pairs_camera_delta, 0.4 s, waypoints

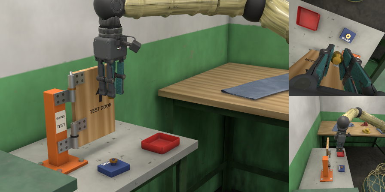R -92 -22 1245, -1 95 32, -56 26 -78, 24. Camera 555, -1 -96 -28

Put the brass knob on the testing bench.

position x=+19 y=+118 z=+77 rotation rx=-1.5 ry=+24.2 rz=+6.4 grip=-24
